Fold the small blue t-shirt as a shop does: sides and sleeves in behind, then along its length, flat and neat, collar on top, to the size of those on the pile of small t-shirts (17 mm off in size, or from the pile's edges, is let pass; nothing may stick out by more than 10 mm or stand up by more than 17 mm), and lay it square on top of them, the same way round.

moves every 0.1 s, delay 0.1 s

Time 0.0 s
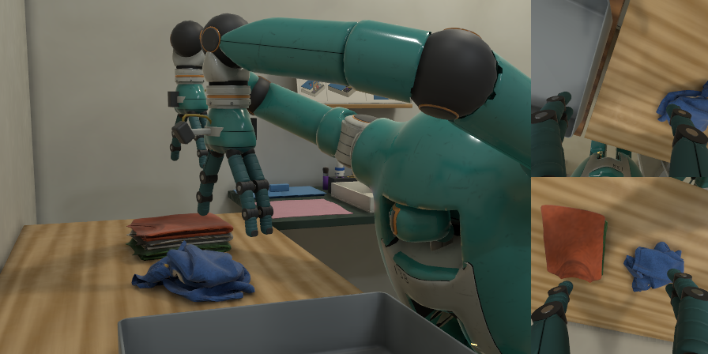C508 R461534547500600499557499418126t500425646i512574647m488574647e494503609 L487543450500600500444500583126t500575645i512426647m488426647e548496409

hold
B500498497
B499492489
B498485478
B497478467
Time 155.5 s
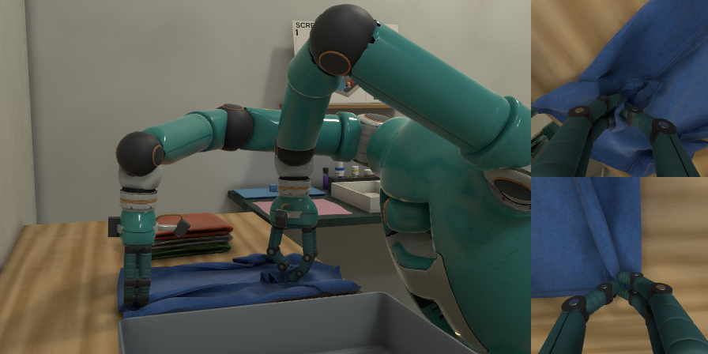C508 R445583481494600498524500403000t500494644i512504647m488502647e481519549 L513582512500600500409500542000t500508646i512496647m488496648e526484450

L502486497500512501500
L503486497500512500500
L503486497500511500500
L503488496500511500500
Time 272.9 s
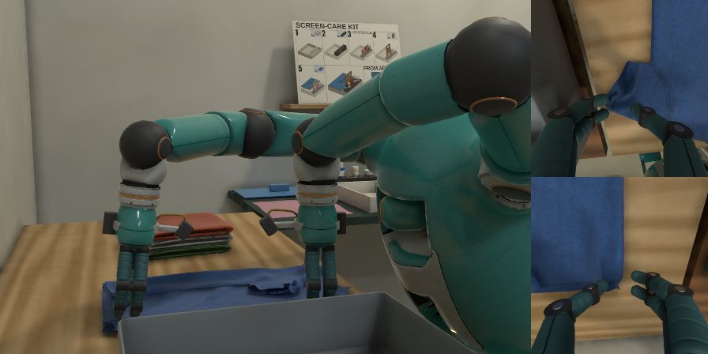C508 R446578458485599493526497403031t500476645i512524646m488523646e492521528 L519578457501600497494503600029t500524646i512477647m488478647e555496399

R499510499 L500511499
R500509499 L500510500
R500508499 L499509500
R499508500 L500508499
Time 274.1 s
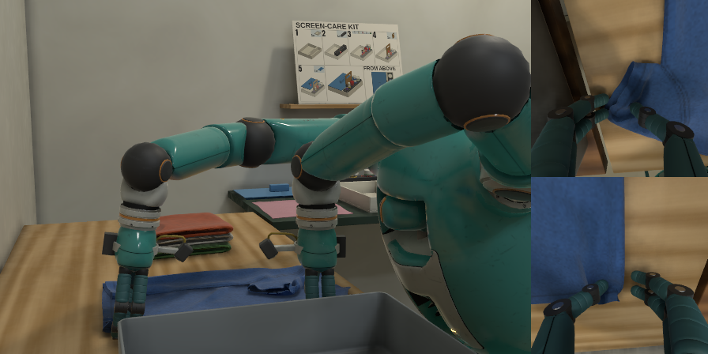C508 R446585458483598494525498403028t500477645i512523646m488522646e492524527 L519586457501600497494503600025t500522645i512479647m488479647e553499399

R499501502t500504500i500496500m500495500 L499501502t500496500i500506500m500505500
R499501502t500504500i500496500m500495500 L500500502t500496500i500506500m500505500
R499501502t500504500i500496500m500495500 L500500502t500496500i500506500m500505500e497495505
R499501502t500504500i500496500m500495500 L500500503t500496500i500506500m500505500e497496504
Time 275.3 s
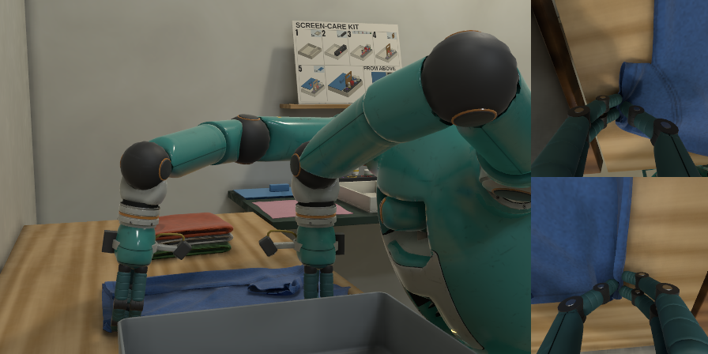C508 R445585460484598493525497403001t500490646i512510647m488506647e490523530 L519585459501600497494503600000t500509647i512495648m488493648e550498401

R499502501i500493499 Lt500488494i500511495m500510495
Rt500502499i500492499 Lt500482491i500516493m500514493
Ri500492499m500495498 Lt500481490i500517492m500515493
Rt500510496i500493497m500491496
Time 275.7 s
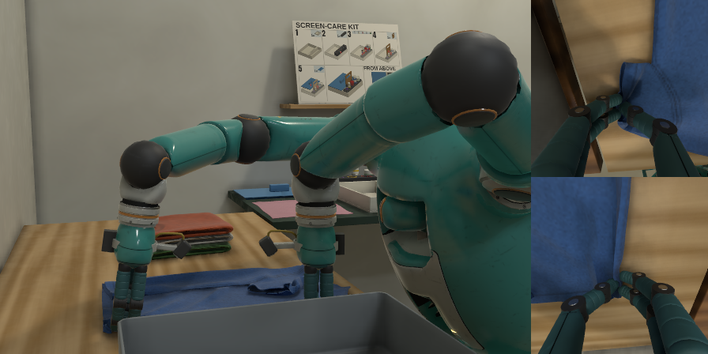C508 R445585460484598493525497403000t500489647i512507648m488505649e490523530 L519585459501600497494503600000t500508646i512496648m488495647e550498401

Rt500517492i500490494m500486493
Rt500522489i500486492m500483491
Rt500520490
Ri500488494
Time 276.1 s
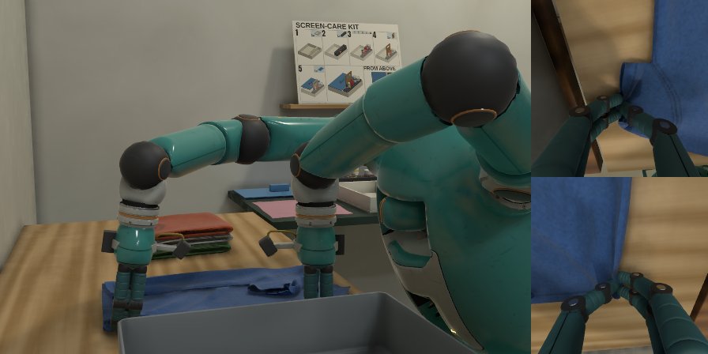C508 R445585461484598493525498403000t500491646i512504646m488504648e490523530 L519585459501600497494503600000t500508646i512496648m488496647e550498401

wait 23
R500500501 L500495500500499500500
R500498501 L500490501501498500500
R500496501 L499488502
R499495501t500514493i500492496m500487494 L499488503501499500500
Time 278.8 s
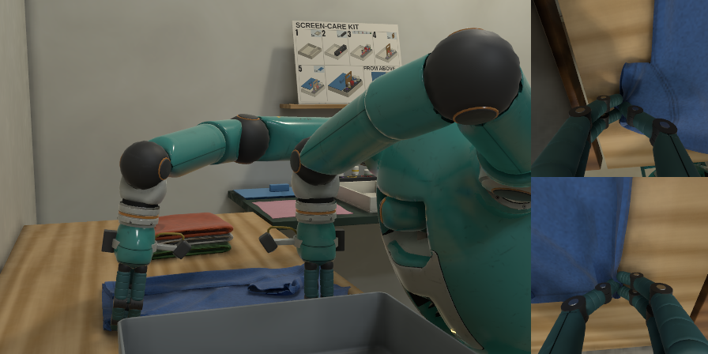C508 R445584461484598493525498403000t500491646i512504646m488504648e490523531 L519583460501600497492503600000t500508646i512496648m488496647e552497400

R499495502501500500500t500510496i500495498m500491496 L498487504501498501500
R499495502 L498487505501498501500
R500496501 L499488505501498500500
R499496502 L499488505501498500500
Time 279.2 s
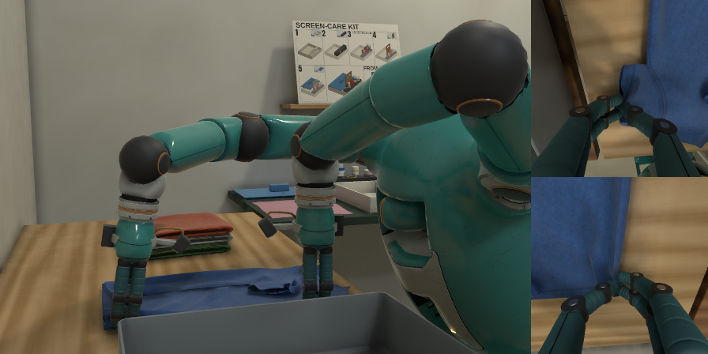C508 R445582461484599494525499403000t500491646i512505647m488504648e490522531 L518577461500600499490501599000t500508646i512496648m488496647e553494401

R499496503 L498488506501498500500
R499495503 L498488508501498500500
R500496503 L498488509500498500500e497490507
R499496503 L497487511500498500500
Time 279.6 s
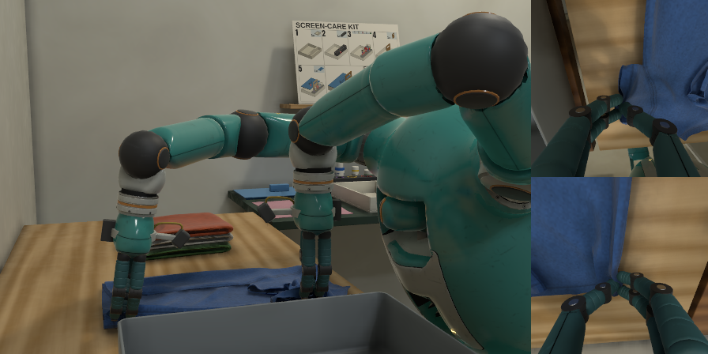C508 R444581463484599494525498403000t500491646i512505647m488504648e489521532 L517572464500600500487500599000t500508646i512496648m488496647e552492403

R499496504 L496487512500498500500
R499497504 L496488513500497500500
R499497504 L497490513500497500500
R499497504 L497491514500498500500
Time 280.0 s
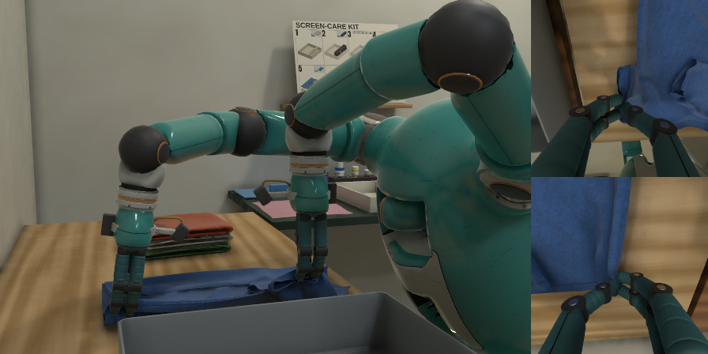C508 R444579464484599494525499403000t500491646i512505647m488504648e488520534 L516567469500600500483500599000t500508646i512496648m488496647e549488407

R498497505 L496491515500498500500m500513494
R498498506 L495492517501497500500
R498498507 L495493519501497500500
R498498506 L495493520500497500500e488492518
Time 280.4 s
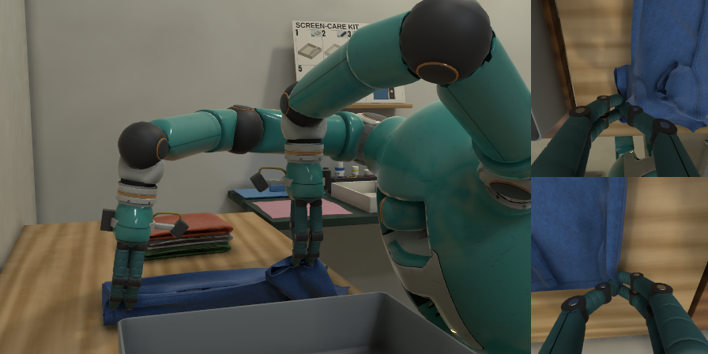C508 R443578466484599494525498403000t500491646i512505647m488504648e486519537 L514563476500600500479500598000t500508646i512496648m488496647e545486412

R498498507501500499500 L495493521500497500500e488491520
R498498507 L494494521500497500500e488493519
R498498506 L494496521500497500500e488495518
R498499506 L494497520500497500500
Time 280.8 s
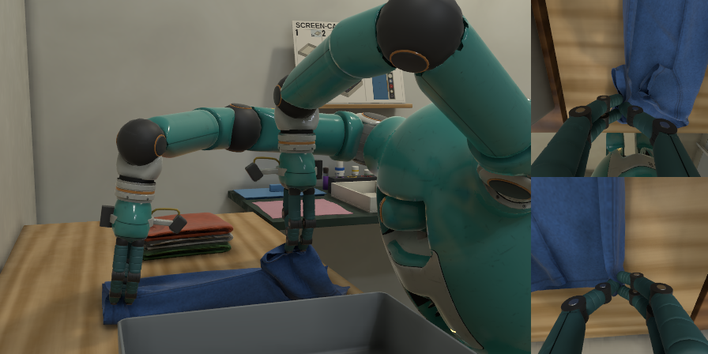C508 R443577469485599495525499403000t500491646i512505647m488504648e485518539 L512561485500600500475500597000t500508646i512496648m488496647e540483420

R498500506 L495499519
R498500506500500499500 L496501518501498500500
R499500506 L495502517501497500500
R499501506 L495502517
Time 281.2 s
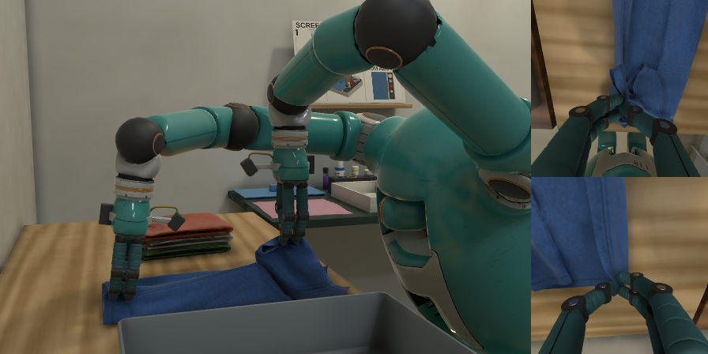C508 R442577472486599495525499403000t500491646i512505647m488504648e484518542 L509560493500600500472500596000t500508646i512496648m488496647e535483427

R499501505 L496503517500498500500
R498501505501500499500 L496504516500497501500
R499501504 L496504515
R499501503 L496504514500498500500e494498515
